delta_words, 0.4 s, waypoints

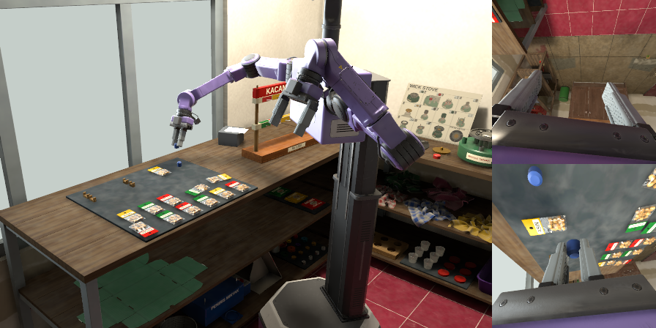R -300 717 2024, -20 86 -46, 85 -8 -51, 21. L 114 376 1212, -41 87 -28, 57 0 -82, 94. Base. Camera 1621, 1 37 93, 100 -1 0

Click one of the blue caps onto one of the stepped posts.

R right 112 up 120 near 3 tipnear 4 ccw 22 tipleft 1 close 21 B500500500
